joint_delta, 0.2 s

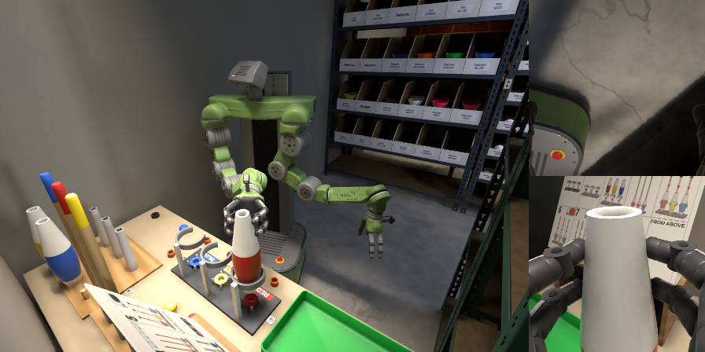R joints -42 19 55 52 -27 -51 135, 690 197 911, 97 26 0, 26 -97 0, 37, tips 18 -27 145, 18 26 145, -18 32 146, -18 -33 146. L joints 74 -28 81 55 129 137 -106, 187 561 513, 0 0 -100, 94 33 0, 126, tips 18 74 147, 18 -74 147, -18 -74 147, -18 74 147. Torso joints 345. Base. Camera 1194 445 1341, -84 -31 -45, -32 95 -5

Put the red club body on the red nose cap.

R502494494505494509508485t500529487i500459478m500451475r500550475
